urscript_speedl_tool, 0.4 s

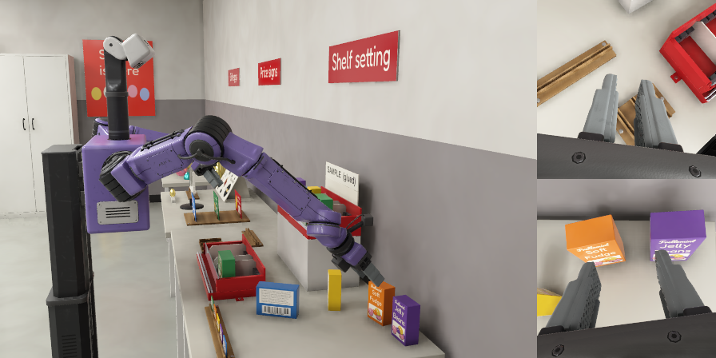R 260 469 1212, 61 73 30, 44 0 -90, 54. L -209 379 1999, 60 71 -37, -52 0 -85, 20. Base. Camera 628, 0 18 98, 100 0 0

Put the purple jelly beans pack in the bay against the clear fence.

speedl(in_tool([0.042, 0.099, 0.043, -0.15, 0.00, 0.16]), a=5) # right
rq_move(108) # right
speedl(in_tool([0.000, 0.000, 0.000, 0.00, 0.00, 0.00]), a=5) # left
rq_move(200) # left
set_base([0.000, 0.000, 0.000])
